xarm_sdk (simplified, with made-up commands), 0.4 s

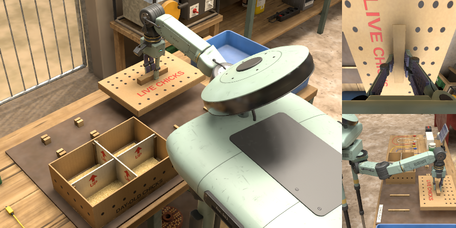R 821 -169 979, 0 0 -100, 99 16 0, 23. Base. Camera -426 602 1963, 64 -44 -63, -56 -83 1
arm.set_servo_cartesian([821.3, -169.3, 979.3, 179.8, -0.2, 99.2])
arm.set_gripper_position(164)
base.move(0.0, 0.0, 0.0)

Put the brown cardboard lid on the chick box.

arm.set_servo_cartesian([773.2, -116.9, 1040.6, 179.8, -0.1, 99.2])
arm.set_gripper_position(104)
